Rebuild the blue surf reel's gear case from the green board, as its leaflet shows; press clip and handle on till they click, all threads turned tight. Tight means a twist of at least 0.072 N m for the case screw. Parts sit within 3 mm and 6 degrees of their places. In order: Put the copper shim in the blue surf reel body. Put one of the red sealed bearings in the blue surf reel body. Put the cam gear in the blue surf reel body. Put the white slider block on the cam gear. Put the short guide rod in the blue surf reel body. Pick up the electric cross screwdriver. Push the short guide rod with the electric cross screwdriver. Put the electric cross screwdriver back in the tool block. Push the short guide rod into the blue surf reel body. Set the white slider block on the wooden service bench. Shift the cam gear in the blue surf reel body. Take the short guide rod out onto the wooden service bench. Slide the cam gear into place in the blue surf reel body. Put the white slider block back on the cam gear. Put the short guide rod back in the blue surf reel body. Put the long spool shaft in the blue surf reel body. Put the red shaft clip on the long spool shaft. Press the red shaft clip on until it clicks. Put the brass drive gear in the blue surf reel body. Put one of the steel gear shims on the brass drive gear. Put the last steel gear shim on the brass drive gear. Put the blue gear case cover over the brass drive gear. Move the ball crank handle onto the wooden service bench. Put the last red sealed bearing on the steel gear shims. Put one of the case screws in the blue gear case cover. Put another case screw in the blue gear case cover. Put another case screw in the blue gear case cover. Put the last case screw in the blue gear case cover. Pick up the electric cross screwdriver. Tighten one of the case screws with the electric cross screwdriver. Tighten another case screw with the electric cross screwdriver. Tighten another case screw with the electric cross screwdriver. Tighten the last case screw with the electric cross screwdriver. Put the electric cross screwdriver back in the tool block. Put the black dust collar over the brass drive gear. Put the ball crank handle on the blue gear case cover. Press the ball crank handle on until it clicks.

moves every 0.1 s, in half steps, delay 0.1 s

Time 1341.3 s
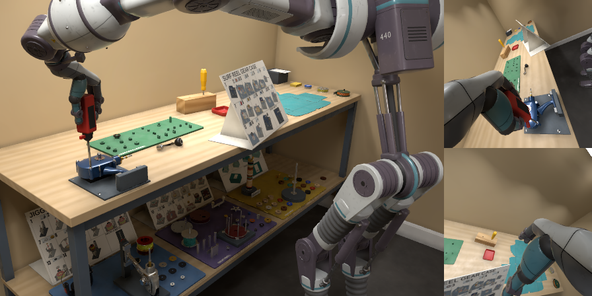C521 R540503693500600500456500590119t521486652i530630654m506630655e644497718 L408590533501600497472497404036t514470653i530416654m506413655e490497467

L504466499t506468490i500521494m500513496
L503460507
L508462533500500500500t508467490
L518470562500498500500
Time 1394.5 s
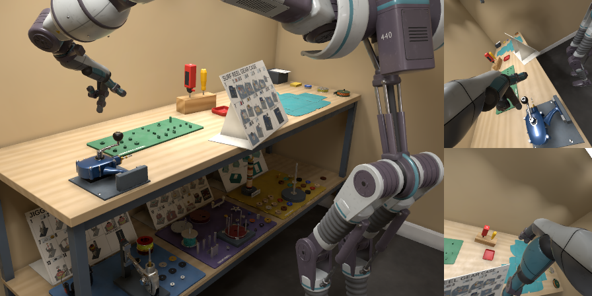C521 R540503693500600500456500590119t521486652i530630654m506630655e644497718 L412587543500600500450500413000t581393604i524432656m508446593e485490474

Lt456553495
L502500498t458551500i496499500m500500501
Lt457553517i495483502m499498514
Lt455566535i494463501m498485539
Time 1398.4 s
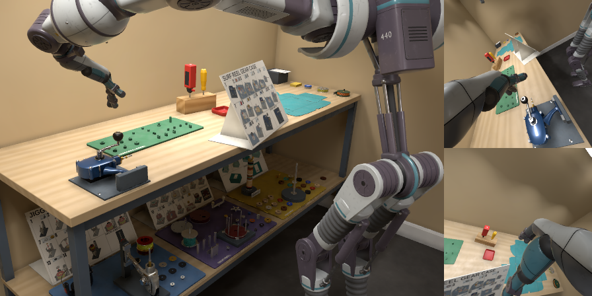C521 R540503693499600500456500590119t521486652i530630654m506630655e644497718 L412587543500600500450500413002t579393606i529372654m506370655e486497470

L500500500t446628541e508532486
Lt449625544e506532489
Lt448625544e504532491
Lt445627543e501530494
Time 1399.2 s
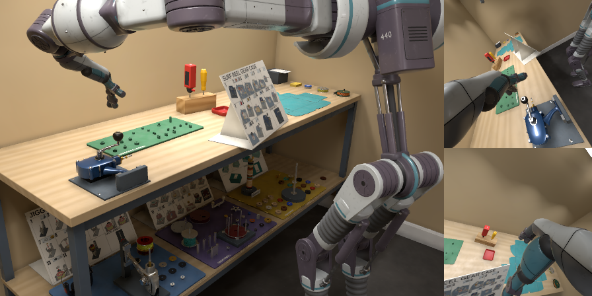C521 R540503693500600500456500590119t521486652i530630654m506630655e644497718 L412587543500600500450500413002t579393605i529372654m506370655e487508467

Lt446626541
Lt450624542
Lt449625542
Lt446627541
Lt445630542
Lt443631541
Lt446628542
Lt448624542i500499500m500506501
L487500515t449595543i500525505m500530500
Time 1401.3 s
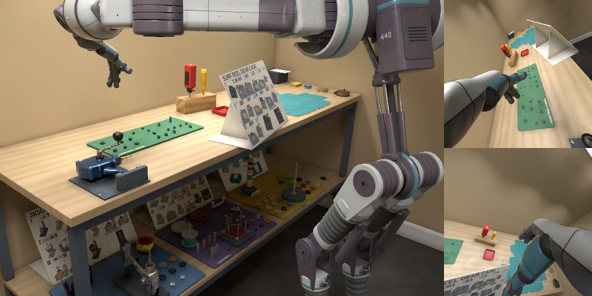C521 R540503693500600500456500590119t521486652i530630654m506630655e644497718 L407582599499600495464495407000t579392605i529396659m506403655e465515493

L551486594496484503500t444593546
L554486591496482503500t442597549
L559486593496482503500t443596547
L564486591496480501500t444595546
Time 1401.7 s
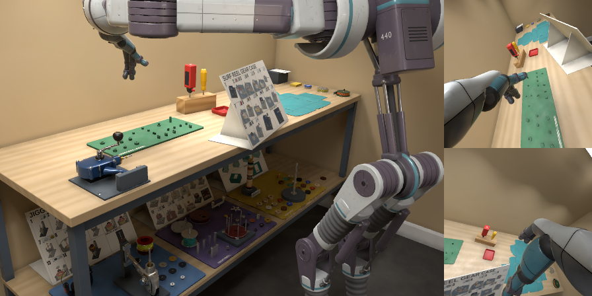C521 R540503693500600500456500590119t521486652i530630654m506630655e644497718 L418579619498600491477490403000t582391601i529396659m506403655e461516500

L566486589496478501500t440595549
L570486586494476501500t440597549
L573488582494474501500t444594549
L574488579494472499500t443595547
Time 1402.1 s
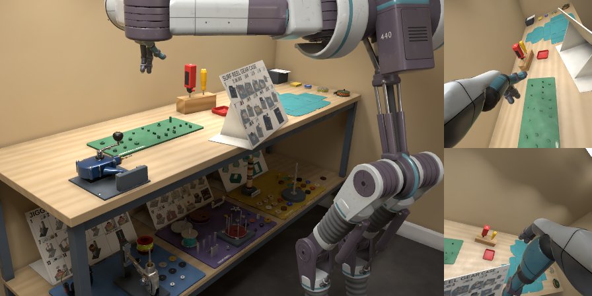C521 R540503693500600500456500590119t521486652i530630654m506630655e644497718 L432576638499599485494485401000t582391601i529396659m506403655e457519510

L578488577492470500500t441599550e478510565
L579488574492468500500t442595546
L585486573492466500500t443597546
L588492567491466498500t442597549
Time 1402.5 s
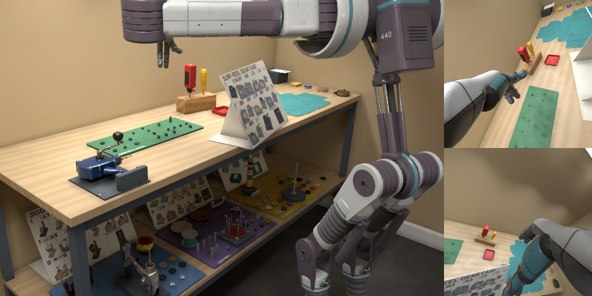C521 R540503693500600500456500590119t521486652i530630654m506630655e644497718 L449573654504598479517479404000t581392603i529396659m506403655e452521524

L585490559491466496500t443598547
L579490550489464496500t440596548e489502580
L577490542489466496500t442598548e491498581
L578492536491466494500t440596549e494500574
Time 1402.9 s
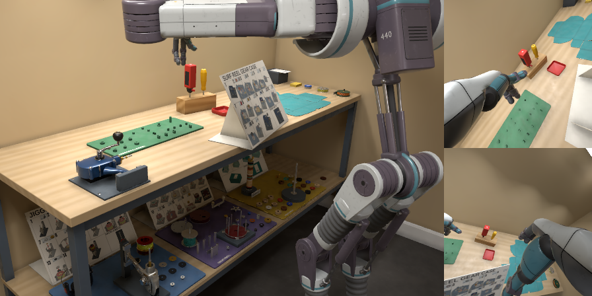C521 R540503693500600500456500590119t521486652i530630654m506630655e645497718 L467571666512596474541471413000t581392603i529396659m506403655e449524542

L581496529491464494500t441595546e497504572
L578490524491462494500t444593549
L578494516490464492500t446593546
L580500505492464491500t443597546
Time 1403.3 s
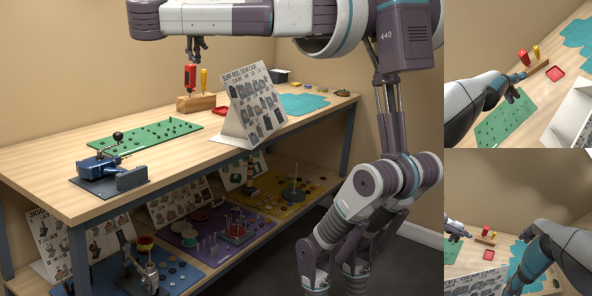C521 R540503693500600500456500590119t521486652i530630654m506630655e644497718 L485569672524593473561464430000t580392604i529396659m506403655e448524558

L581496497492464491500t442595545
L582498484492464491500t443594544
L584500472492466491500t447593544e503496526
L569502466494474491500t447594545
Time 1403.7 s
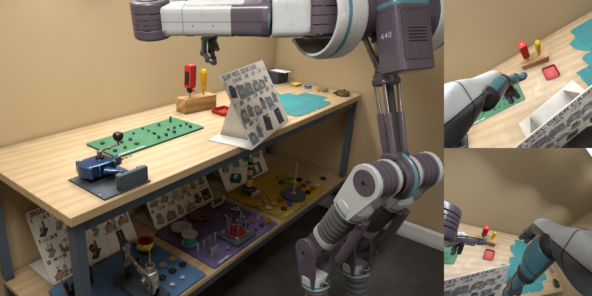C521 R540503693500600500456500590119t521486652i530630654m506630655e644497718 L505569669538590477577456453000t579393606i529396659m506403655e449525569

L544500473497484494500t448592544
L521502484497492496500t443595545
L509500494t446594546
Lt446594546
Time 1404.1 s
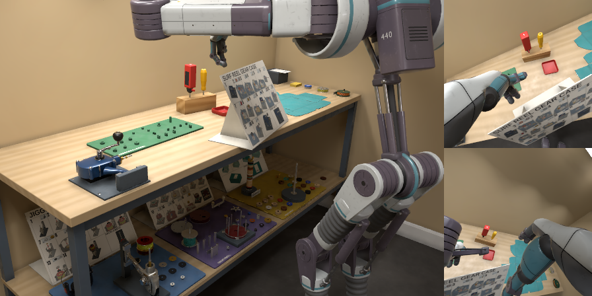C521 R540503693500600500456500590119t521486652i530630654m506630655e645497718 L512569665542589480579454460000t579392605i529396659m506403655e449525569

L500500500t447592544
Lt444595546
Lt444594546
Lt443595544
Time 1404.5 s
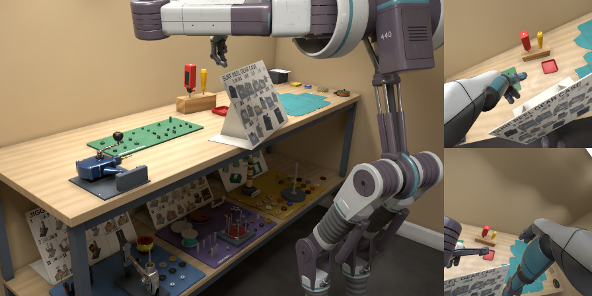C521 R540503693500600500456500590119t521486652i530630654m506630655e645497718 L512569665542588479579453460000t579393605i529396659m506403655e449525569

Lt442596545
Lt444594549
Lt444595546
Lt443594546
Lt444596546
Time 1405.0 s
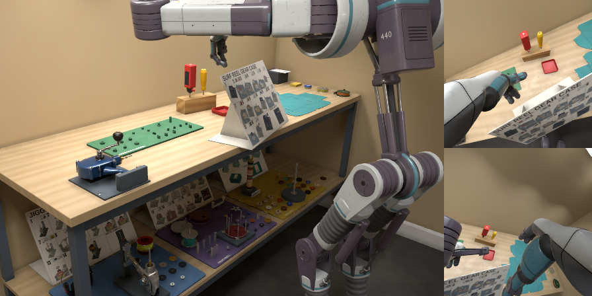C521 R540503693500600500456500590119t521486652i530630654m506630655e645497718 L512569665542588479579453460000t579392605i529396659m506403655e449525569

Lt442595545
Lt440596548
Lt446594546
Lt442597547
Lt440596548
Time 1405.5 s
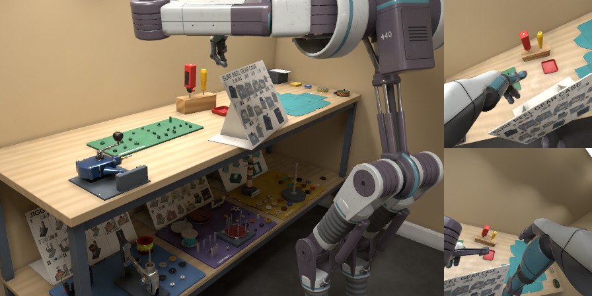C521 R540503693500600500456500590119t521486652i530630654m506630655e645497718 L512569665542588479579453460000t582391601i529396659m506403655e449525569

Lt444592546
Lt444595546
Lt444593549
L509514496t445594547
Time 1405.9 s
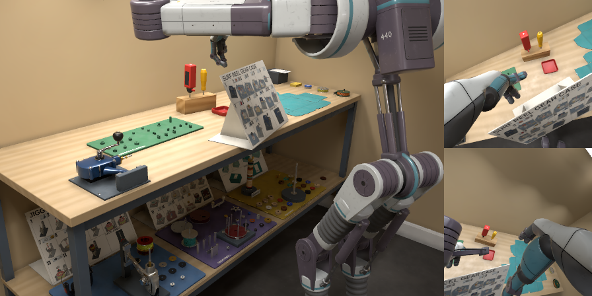C521 R540503693500600500456500590119t521486652i530630654m506630655e645497718 L512569665542588479579453460000t582391601i529396659m506403655e449525569

L522536488t440595549
L531554482t441596547
L532558484t441597548
L526552487t443594545
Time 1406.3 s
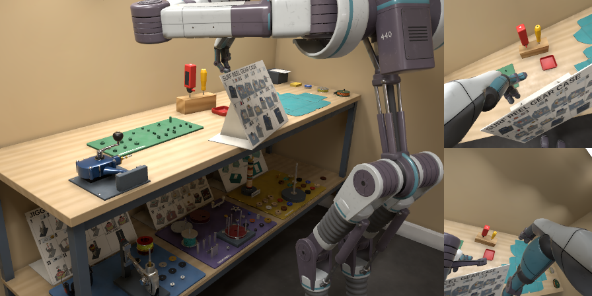C521 R540503693500600500456500590119t521486652i530630654m506630655e645497718 L517577662542588479579453460000t580392604i529396659m506403655e449528568

L519540490t444595546
L511524494t442595545e500502502
L506512497t440597549
L502504500t440596548
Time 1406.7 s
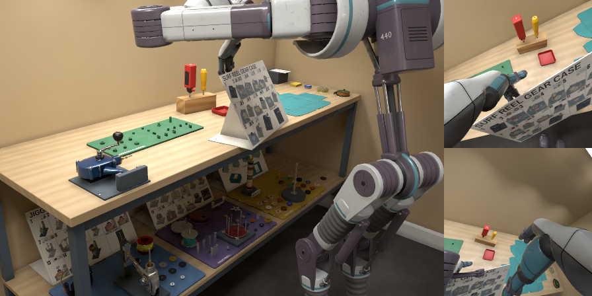C521 R540503693500600500456500590119t521486652i530630654m506630655e644497718 L520584661542588479579453460000t581391602i529396659m506403655e450531569

L500500500t445592547
Lt440577549i501475495m500502500
Lt442563544i501478496m500505500
Lt443562543i501483496m500505500
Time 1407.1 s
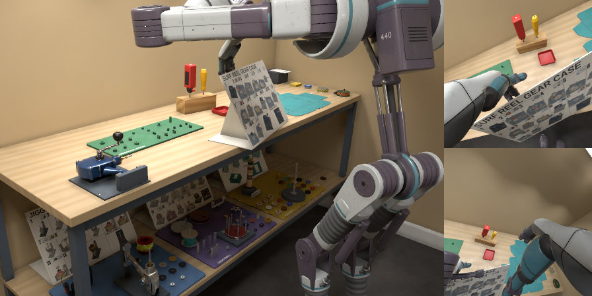C521 R540503693500600500456500590119t521486652i530630654m506630655e644497718 L521585661542588479579453460000t576392607i530384657m506404655e449531569

Lt449565541i500495498m500505500
Lt459570541m500505500
Lt466571541i507497500m500505500
Lt468571541i508497500m500505500
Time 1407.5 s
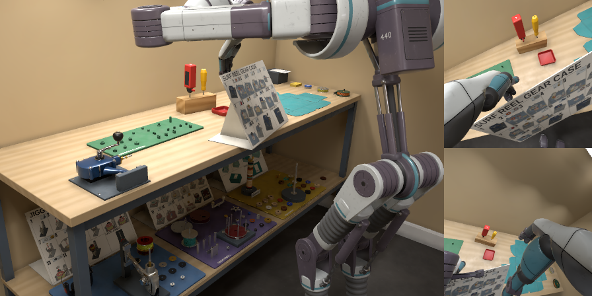C521 R540503693500600500456500590119t521486652i530630654m506630655e644497718 L520585661542588479579453460000t554384608i520378655m506411655e449531569

Lt469571541i508497500m500506500
Lt470571542i508497500m500506500
Lt470571542m500506500
Lt471571542i508496500m500506500
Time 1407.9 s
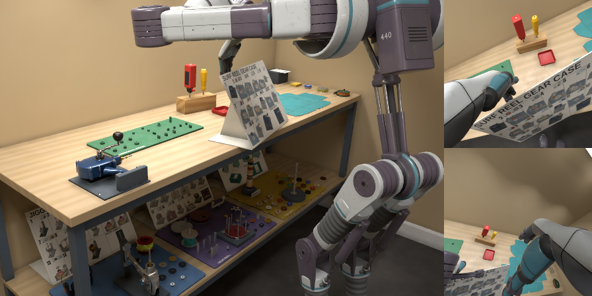C521 R540503693500600500456500590119t521486652i530630654m506630655e644497718 L520585661542588479579453460000t553384607i520379655m505417655e449531569

Lt471571542m500506500
Lt472571543i508497500m500506500
Lt472571543m501506500
Lt472571543i507497500m501501500
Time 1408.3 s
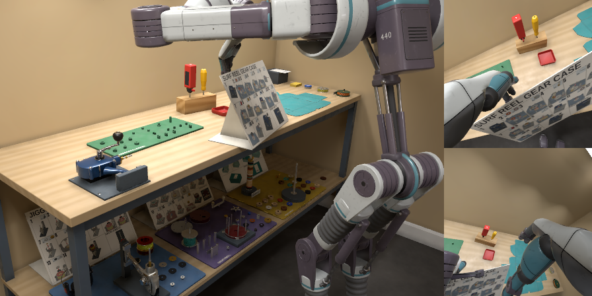C521 R540503693500600500456500590119t521486652i530630654m506630655e644497718 L520585661542588479579453460000t553384607i519378654m505423655e449531569

Lt473570543m501500499
Lt473570543m500499499
Lt473570543
Lt474570543
Lt474570543
Lt474570543
Lt475570544i508495500m500501500
Lt475570544
Lt475570544
Lt475566544i508500501
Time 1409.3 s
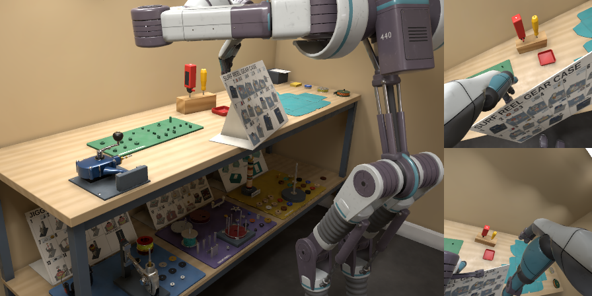C521 R540503693500600500456500590119t521486652i530630654m506630655e644497718 L520585661542588479579453460000t551384606i518373653m505425655e449531569

Lt476566544
Lt476566544
Lt476566544
Lt476566544
Lt476566545
Lt476565545i507499501
Lt476565545
Lt476565545
Lt476565544
Lt476565545
Lt476565545
Lt476565545
Lt476565545
Lt476565545
Lt476565545
Lt477565545
Lt477565545
Lt477565545
Lt476565545
Lt476565545
Lt477565545
Lt477565545
Lt477565545
Lt477565545
Lt477565545
Lt477565545
Lt477565545
Lt477565545
Lt477565545
Lt477565545
Lt477565545
Lt477565545
Lt478557542i505502501
Lt481566545i505504502m500497500
Lt480575545i505514504m500489500
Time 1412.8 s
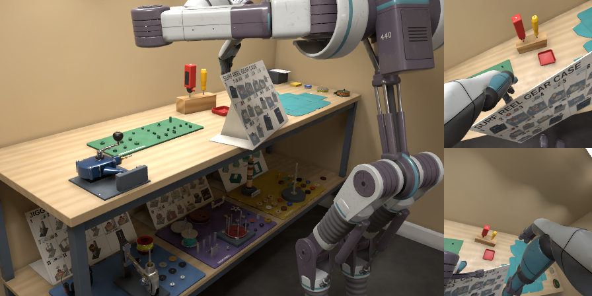C521 R540503693500600500456500590119t521486652i530630654m506630655e644497718 L520585661542588479579453460000t552384606i517372653m505425655e449531569

Lt475591543i505520505m501487499
Lt475599543i504524504m501482500
Lt480595545i504516503m501488500
Lt479590547i504511503m500490501
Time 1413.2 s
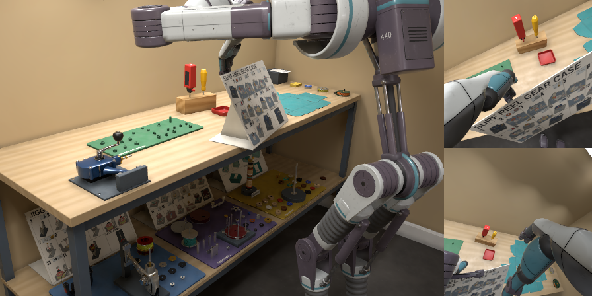C521 R540503693500600500456500590119t521486652i530630654m506630655e644497718 L520585661542588479579453460000t551385603i519386656m505411654e449531569

Lt479589548
Lt478595549i502508500
Lt479595549i503504501
Lt483593550
Lt479596550i503502501
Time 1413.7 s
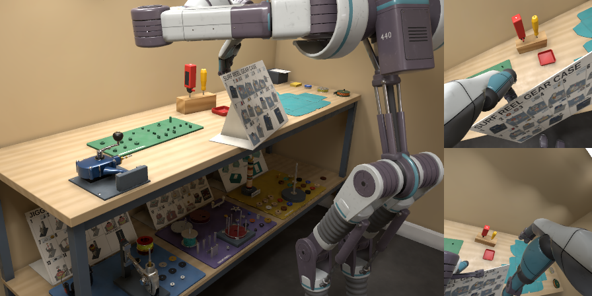C521 R540503693500600500456500590119t521486652i530630654m506630655e644497718 L520585661542588479579453460000t550386601i520394657m505404655e449531569

Lt482595550i503504501m500501500
Lt479597550
Lt480596550i503503501
Lt479595550m501501500
Lt483595550i502505501
Lt480595550i502508501
Lt479594550i504508501
Lt482590550i502505501
Lt479595550i503502501
Lt481590549m501500500
Lt482590550
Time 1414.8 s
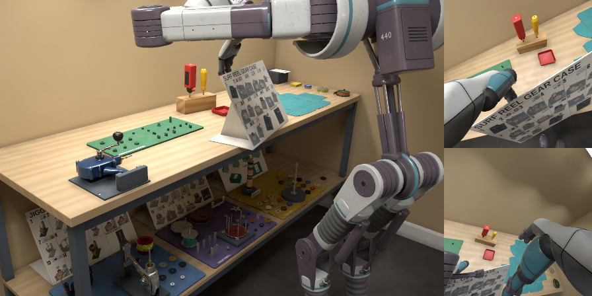C521 R540503693500600500456500590119t521486652i530630654m506630655e644497718 L520585661542588479579453460000t550386601i519391657m504403655e449531569

Lt479595550i504508501
Lt481590549i503505501
Lt480593550i504508501
Lt478595550i503507501m501500500
Lt480592550i503503501
Lt480594550i504506501
Lt479596550i502506501
Lt482594550i503503501
Lt480593550i504506501
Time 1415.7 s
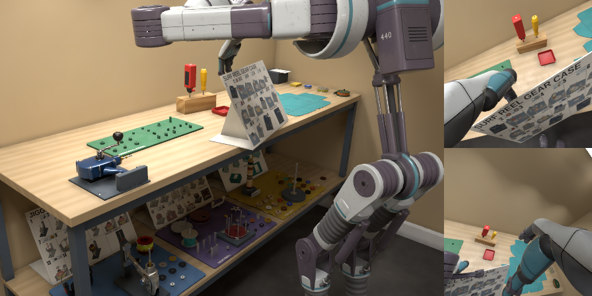C521 R540503693500600500456500590119t521486652i530630654m506630655e644497718 L520585661542588479579453460000t550386600i519392658m505403655e449531569

Lt479595550i503503501
Lt480592550i504507501
Lt480594550i503503501
Lt479596550i504506501
Lt482594550i503503501
Lt480593550i504506501
Lt479594550i503503501
Lt479594550i504506501
Lt483595550i503503501
Lt479594550i504506501
Lt481591550i503503501
Lt480592550i504506501
Lt481592550i503503501
Lt483593550i504506501
Lt479594550i503503501
Lt480593550i504506501
Lt479596550i503503501
Lt480594550i504506501
L500498500t479594550i503503501
L491480504t483592550i504506501
L478454510t483592550i503503501
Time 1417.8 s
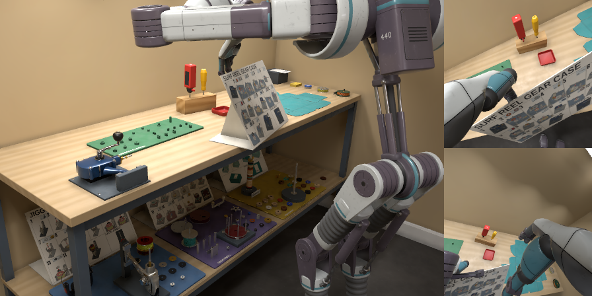C521 R540503693500600500456500590119t521486652i530630654m506630655e644497718 L520584661542588479579453460000t550386600i519393658m505403655e449531569

L468434516t483592550i504506501
L465426519t479595550i502503501
L476446513498500500500t482593550i504506501
L491478506t479593550i502503501
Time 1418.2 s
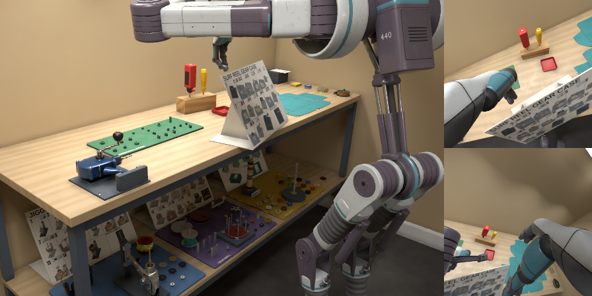C521 R540503693500600500456500590119t521486652i530630654m506630655e644497718 L514570664542588480579453460000t550386600i519393658m505403655e449526568

Lt481591550i502505501
Lt479595550i504505501
Lt483592550i503503501
Lt480594551i502505501
Lt483593550
Lt481592550i503506501
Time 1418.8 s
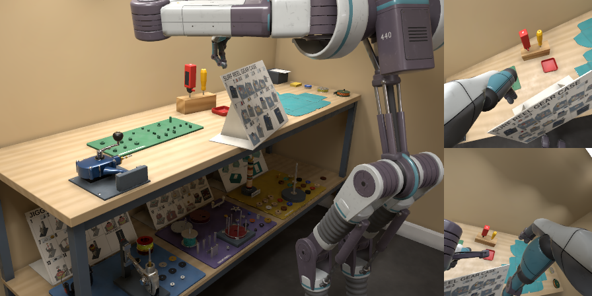C521 R540503693500600500456500590119t521486652i530630654m506630655e644497718 L513569664542588479579453461000t550386600i519394658m505403655e449525569

Lt479595550i502503501
Lt479595550i503502501
Lt480595551i504505501
Lt483593550i503503501
Lt481591550i504505501
Lt480593550i502504501
Lt481588550i503503501
Lt481589550i502504501
Lt481589550i503503501
Lt479594550i504506501
Lt483592550i503503501
Lt481589550i504506501
Lt483592550i502506501
Lt481591550i502503501
Lt479595550i504505501
Lt481590550i502502501
Lt481592550i504505501
Lt483592550i503502500
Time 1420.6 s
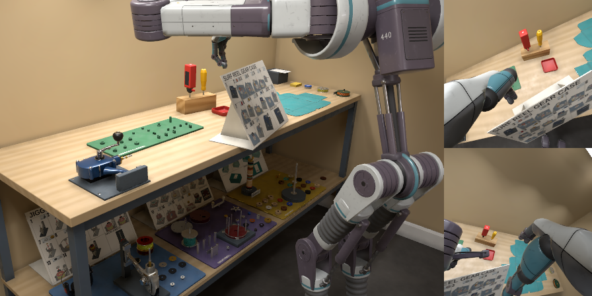C521 R540503693500600500456500590119t521486652i530630654m506630655e644497718 L513569664542588479579453461000t550386600i519394658m505403655e449525569

Lt479595550i503501501m500501500
Lt483593551
Lt479594550i502501501
Lt479595550i503501501
Lt481594551
Lt483593550i502506501
Lt486591550i502502500m501501500
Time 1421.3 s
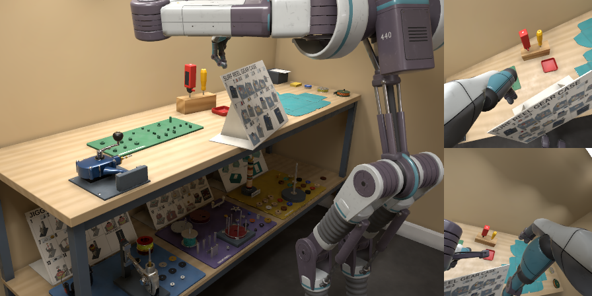C521 R540503693500600500456500590119t521486652i530630654m506630655e644497718 L513569664542588479579453461000t550386600i519393658m504403655e449525569

Lt493586550i502497499m501499500
Lt523571544i504476494m501488502
Lt539550534i507450481m500456501
Lt541521515i505435465m501421482
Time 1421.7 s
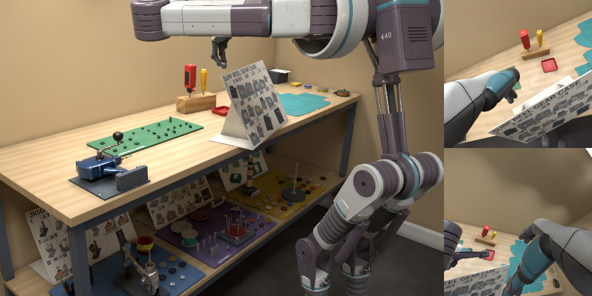C521 R540503693500600500456500590119t521486652i530630654m506630655e644497718 L513569664542588479579453461000t575399607i522384657m505396656e449525569

Lt503466474i509449467m501429475
Lt491450464i508471475m502458477
Lt478462474i508490490m501486489
Lt486484491i505496495m501490490
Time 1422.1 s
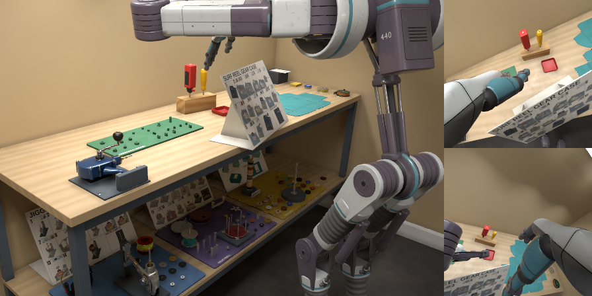C521 R540503693500600500456500590119t521486652i530630654m506630655e644497718 L513569664542588479579453461044t588386597i532324622m506319634e449525569

Lt491492496i503499499m500493492
Lt499500501i501502502m500496495
Lt520525516i499512512m500508507
Lt522562540i496527523m499523519
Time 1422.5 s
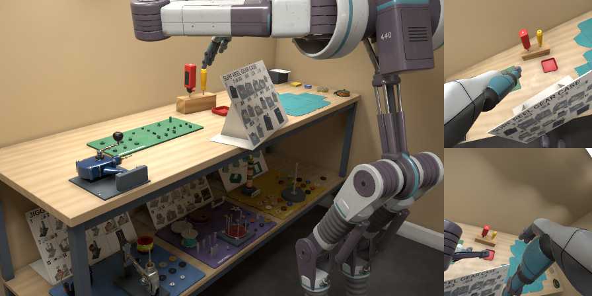C521 R540503693500600500456500590119t521486652i530630654m506630655e644497718 L513569664542588479579453461037t577375592i535325623m506311627e449525569

Lt493596555i495538526m499541524
Lt438611547i496528518m499542519
Lt431584525i498522511m500531511
Lt449547505m500519504
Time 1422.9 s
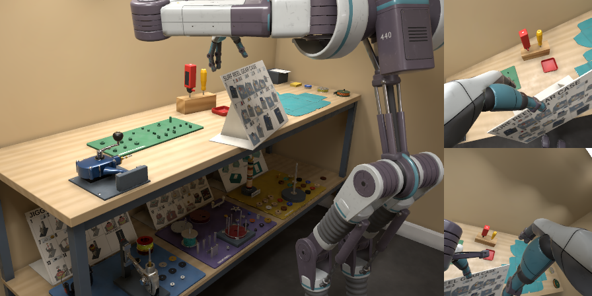C521 R540503693500600500456500590119t521486652i530630654m506630655e644497718 L513569664542588479579453460103t562482654i530362650m505356652e449525569

Lt475519496m500510501
Lt488503499i500505502
L491500496t493496500i500507501m500506499
L478498490500498500500t497491501i500510501m500508500
